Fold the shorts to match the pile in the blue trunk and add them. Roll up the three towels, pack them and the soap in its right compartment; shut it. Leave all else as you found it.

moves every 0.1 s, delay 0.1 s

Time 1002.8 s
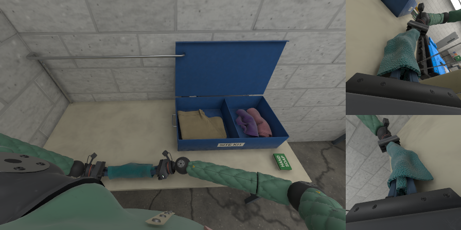C550 R461709322405532496513548587015e624652276 L425709320595532503519452414014e324576306 E520549

R502501502
R503500503
R509498502
R515496500
R520495499
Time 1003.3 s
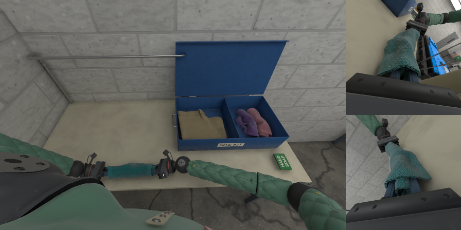C550 R463709323405532496513547587027e624652275 L425709320595532503519452415014e324576306 E520549

R521494500
R520494500
R519495499
R520495499
R520495500
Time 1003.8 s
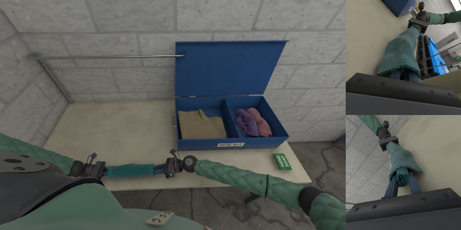C550 R472707324406533496513547587027e631650271 L425708320595532503519452415014e323576306 E520549

R519494500
R517495499
R512497499
hold
hold
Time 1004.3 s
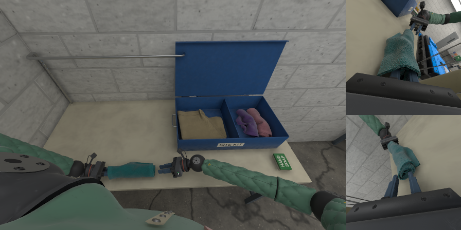C550 R481706324406533496513547587027e637648267 L425708321595532503519452415014e323575306 E520549

hold
hold
R500490499503499495500e505478528
R499481499507497490500e509456552
R499477500509496487500e507445561
R497481498508496486503e500449556 L500499499
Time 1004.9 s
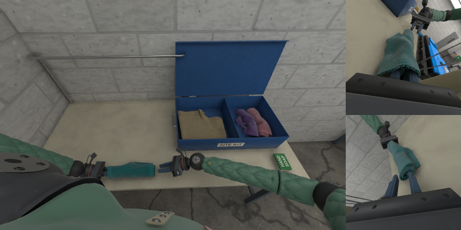C549 R481702325408539497514542590027e640639276 L425708321595532503519452415014e323575307 E520549

R495483498508496485500e492449556
R493486498507495485515e486456550
R491489498507495486500e482473537
R487490498506495486516e478487528
R483490498506495486500e474494525
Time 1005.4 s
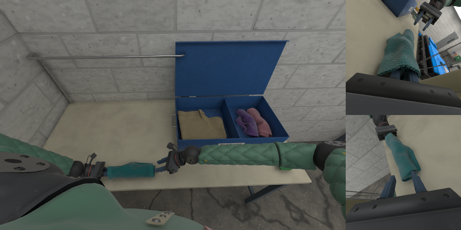C550 R478695324421561497516526595042e637617300 L425709320595532503519452415014e323575306 E520549

R481490500506495486516e469493527
R480493500506496486500e466492529
R479493500505496486512
R478494499504495486500
R479495499504495486508
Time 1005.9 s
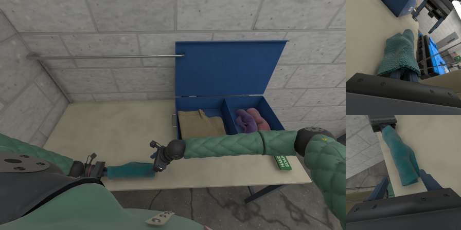C550 R468691324438579498513512598086e622613313 L425708320595532503519452415014e323575306 E520549

R480497497504495485500
R482499497503496485506
R482500498503495485500
R482502498502495485505
R482504498502496485500
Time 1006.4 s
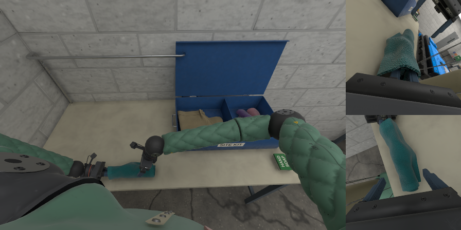C550 R458690324461592498506504600100e601606327 L425708320595532503519452415014e324575306 E520549

R482506497502496485503e445485519
R483507498502496485500
R482508498502496485500
R483511497501496485500
R484509498501497487500e452507501
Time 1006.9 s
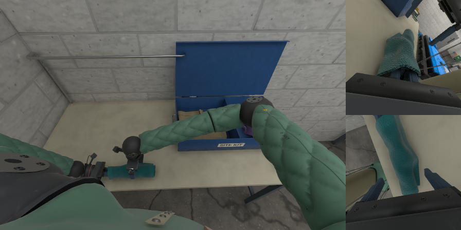C550 R449695323487599499499500600108e575600335 L426709320595532503519452415014e324575306 E520549

R490505499501498492500e471510498
Re488507498
hold
R502498498500500500500
hold
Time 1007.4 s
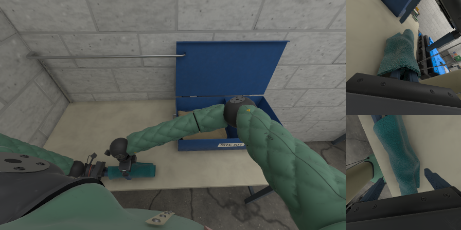C550 R444697323500600500496500600108e564601336 L426708320595532503519452415014e325575306 E520549

hold
R498511503
R497522507e495525490
R499525505e499536484
R501521501e500531486
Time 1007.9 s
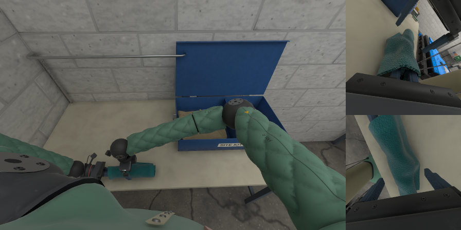C550 R444702325500600500496500600108e562604335 L426708320595532503519452415014e324575306 E520549

R502517499
R501518499
R500517499
R500516499500500500497
R500510498
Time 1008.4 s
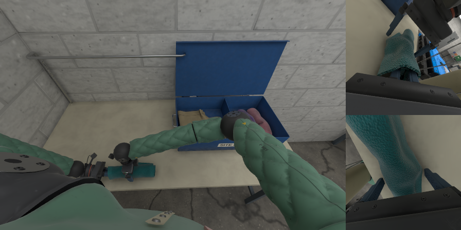C550 R443713326500600500496500600108e562614330 L426708320595532503519452415014e324575306 E520549

R501503497
R501498496501500500497
R501498496
R501498496500500500497
R501499497
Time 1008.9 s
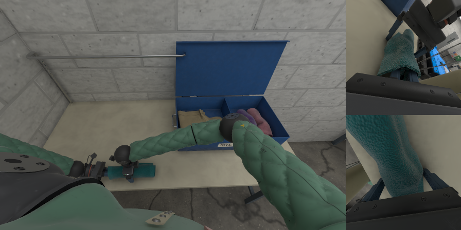C550 R444715325500600500496500600102e562616329 L426708320595532503519452415014e324575306 E520549

R501499497500500500497
R500499497
R500498497500500500497
R501498497
R501498496500500500497
